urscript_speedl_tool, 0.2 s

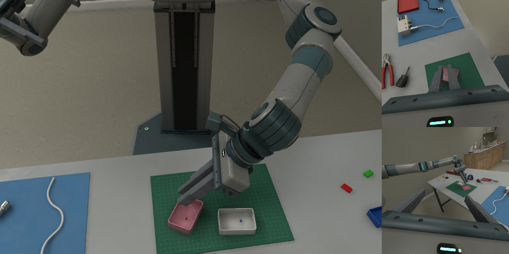R -321 434 817, 87 28 -40, -48 35 -80, 128. L -8 642 453, -60 80 0, 0 0 100, 15. Camera 731, 0 70 72, 100 -1 0

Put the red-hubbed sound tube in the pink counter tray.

speedl(in_tool([0.000, 0.000, 0.000, 0.00, 0.00, 0.00]), a=5) # right
rq_move(0) # right
speedl(in_tool([0.063, 0.087, -0.131, -0.01, 0.07, 0.03]), a=5) # left
rq_move(225) # left
